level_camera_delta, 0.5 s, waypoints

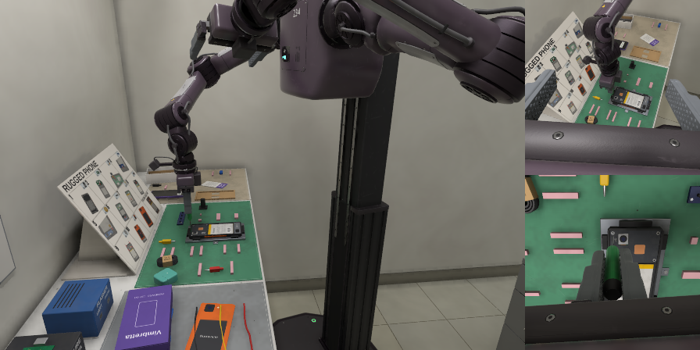R -231 449 948, 0 100 0, -19 0 98, 14. L -74 5 701, -42 45 79, 90 13 41, 110. Base. Camera 562, 0 34 94, 100 0 0

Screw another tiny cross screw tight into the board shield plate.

R501500498500456500486 L500500500500500500500
